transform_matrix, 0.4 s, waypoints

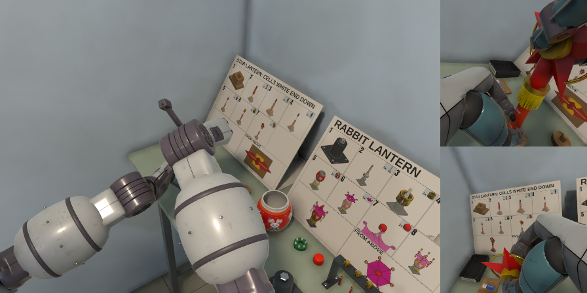R 769 119 219, 33 62 -71, 88 -47 0, 28, tips 22 32 153, 30 80 154, 6 81 154. L 765 128 63, 57 -51 -65, -67 -74 0, 5, tips 22 -39 153, 24 -75 155, 9 -54 80. Base. Camera 156 -290 770, 69 39 -61, 49 -87 0
right matrix: 0.338 0.881 0.330 0.769 0.627 -0.473 0.620 0.119 0.702 -0.002 -0.712 0.219; gripper: 0.028; thumb: 0.022 0.032 0.153; index: 0.030 0.080 0.154; middle: 0.006 0.081 0.154
left matrix: 0.482 -0.668 0.567 0.765 -0.435 -0.744 -0.507 0.128 0.761 -0.002 -0.649 0.063; gripper: 0.005; thumb: 0.022 -0.039 0.153; index: 0.024 -0.075 0.155; middle: 0.009 -0.054 0.080
base: 0.000 0.000 0.000

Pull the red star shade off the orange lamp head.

right matrix: 0.336 0.882 0.331 0.769 0.627 -0.472 0.620 0.119 0.703 -0.001 -0.711 0.240; gripper: 0.013; thumb: 0.023 0.054 0.147; index: 0.030 0.064 0.149; middle: 0.006 0.072 0.151
left matrix: 0.482 -0.669 0.566 0.763 -0.435 -0.744 -0.508 0.128 0.761 -0.002 -0.649 0.063; gripper: 0.000; thumb: 0.024 -0.060 0.146; index: 0.028 -0.052 0.147; middle: 0.009 -0.056 0.079
